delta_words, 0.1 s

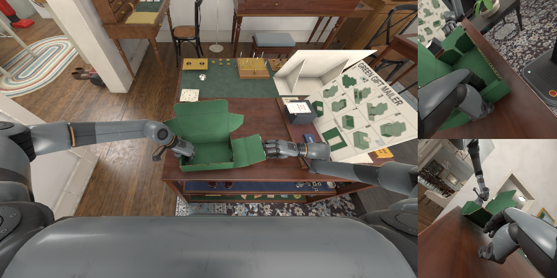R 269 634 310, -66 74 11, -73 -67 13, 31, tips 17 23 123, 26 71 125, 6 70 125, -15 71 121. L -118 648 293, -17 99 -1, -98 -17 -4, 4, tips 16 -34 123, 24 -54 122, 6 -55 121, -13 -55 119. Base. Head 0 58. Camera 1468, 0 85 53, 100 0 0

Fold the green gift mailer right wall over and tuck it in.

R left 17 up 6 away 9 ccw 1 tipleft 1 open 1t500500500i500500500m500500500r500501500 L left 1 down 4 tipleft 2 close 4t504479492i499513494m500503499r500501500 B500500500 E500500
